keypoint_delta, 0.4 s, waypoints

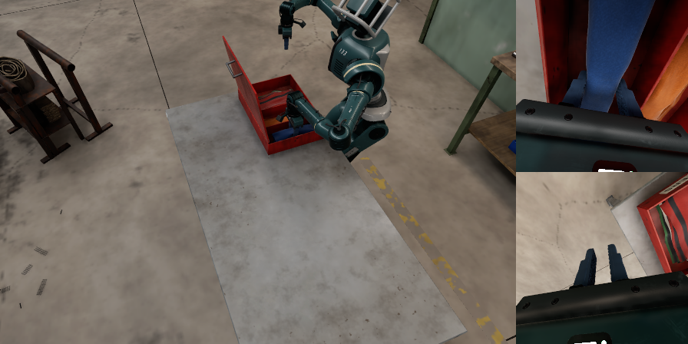R 123 1134 1784, 0 100 0, 0 0 -100, 20. L 137 1276 1266, 0 100 1, -33 -1 94, 44. Base. Camera 1319, -2 78 62, 100 3 0

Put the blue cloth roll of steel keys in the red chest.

R500500500500499501500499501 L501515499502500491496500508 B500500500
